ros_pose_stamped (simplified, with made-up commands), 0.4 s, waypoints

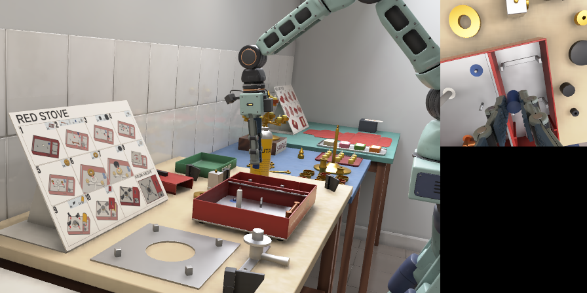R 514 58 954, -13 -1 -99, 7 -100 0, 19. Base. Camera 110 1331 1236, 37 -91 -19, -92 -39 8
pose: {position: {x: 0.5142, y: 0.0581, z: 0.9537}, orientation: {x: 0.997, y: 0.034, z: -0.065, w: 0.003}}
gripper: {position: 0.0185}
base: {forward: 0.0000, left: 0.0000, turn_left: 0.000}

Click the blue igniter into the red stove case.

pose: {position: {x: 0.5397, y: 0.1217, z: 0.9122}, orientation: {x: 0.991, y: 0.117, z: -0.064, w: 0.006}}
gripper: {position: 0.0086}
base: {forward: 0.0000, left: 0.0001, turn_left: 0.000}
